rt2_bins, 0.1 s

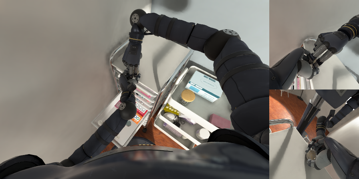R 484 -57 943, 0 0 -100, -92 38 0, 41, tips 18 18 125, 23 73 125, 6 74 125, -10 41 58, -21 41 52. L 480 -56 924, 68 -66 -31, -70 -72 0, 17, tips 15 -27 124, 16 -74 125, 6 -45 63, -10 -43 56, -22 -42 51. Camera 115 -6 1422, 48 -6 -88, -12 -99 0

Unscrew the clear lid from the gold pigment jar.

0 128 128 128 127 128 87 141 128 128 128 128 128 128 128 128 128 128 128 128 128 128 128 128 128 128 128 128 128 249 128 128 128 128 128 128 128 128 128 128 128 128 128 128 128
